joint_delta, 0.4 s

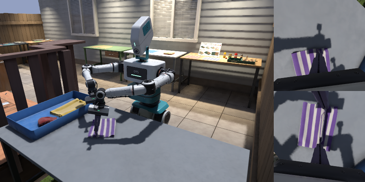R joints 91 36 -95 96 -83 76 17, 474 -111 53, -3 19 -98, 66 -73 -16, 3. L joints 90 8 -96 59 -89 74 93, 604 10 52, 16 -12 -98, 64 -74 20, 3. Torso joints 308. Base. Camera 1265 867 739, -74 -57 -37, -61 79 -1

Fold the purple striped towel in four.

R476512497469494480455497 L477482496471480456497497 B500500500
